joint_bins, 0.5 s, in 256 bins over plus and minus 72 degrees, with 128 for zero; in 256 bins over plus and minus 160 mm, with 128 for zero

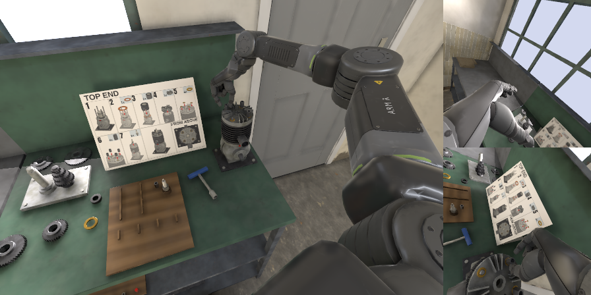R joints 97 54 -103 62 110 -58 -27, 583 -406 1050, -11 -6 -99, 86 50 -13, 12, tips 12 27 124, 15 64 126, 6 43 74, -10 41 66, -22 40 59. L joints 75 117 -16 132 103 -65 107, 283 350 1432, 71 -55 -44, -63 -78 -3, 96, tips 15 12 123, 21 -106 124, 4 -106 125, -13 -107 122, -28 -104 102. Torso joints 378. Base. Head -34 45. Camera 60 -46 1472, 58 -39 -71, -55 -83 0

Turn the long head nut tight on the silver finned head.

131 131 125 126 133 126 121 21 128 128 128 128 128 128 128 128 128 128 128 128 128 128 128 126 128 130 128 128 128 129 255 128 128 128 128 128 128 128 128 128 128 128 128 128 128 128 127 128 128 128 128 128
